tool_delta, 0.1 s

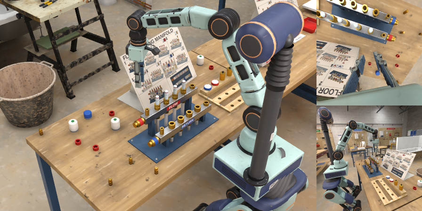R -79 999 1438, 0 100 0, -24 0 -97, 34. Base. Camera 1253, 0 62 78, 100 0 0

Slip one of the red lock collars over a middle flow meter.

R500501500500500500500 B521518531
